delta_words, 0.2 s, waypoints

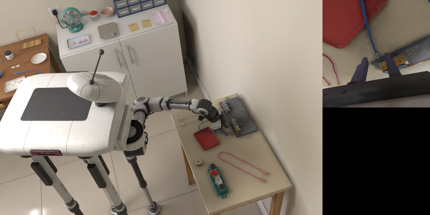R 105 1589 1187, 46 88 -5, 12 -1 99, 40. Base. Camera 1623, -12 75 66, 99 16 0

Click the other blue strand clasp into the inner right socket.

R right 2 down 5 tipaway 0 B500500500
